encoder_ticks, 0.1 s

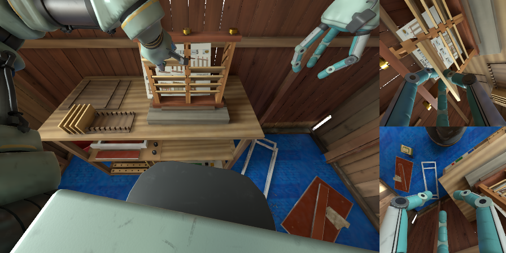R joints 131 40 -107 86 -106 129 143, 486 -260 385, 0 -1 -100, 82 58 -1, 49, tips 0 -33 147, 28 16 147, -28 16 147. L joints 119 39 -96 122 -146 110 -124, 546 181 345, 71 13 -69, -68 -12 -72, 12, tips 0 10 148, 13 -9 147, -13 -9 147. Torso joints 294. Base. Camera 99 12 561, 60 10 -80, 16 -99 0
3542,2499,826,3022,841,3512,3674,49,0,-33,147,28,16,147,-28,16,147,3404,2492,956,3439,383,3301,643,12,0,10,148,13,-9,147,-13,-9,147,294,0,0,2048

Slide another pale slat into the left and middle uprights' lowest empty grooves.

3541,2498,826,3022,841,3512,3674,49,0,-33,147,29,15,147,-28,15,147,3392,2479,945,3402,390,3291,625,0,0,-3,141,11,-1,144,-11,-1,144,294,0,0,2048
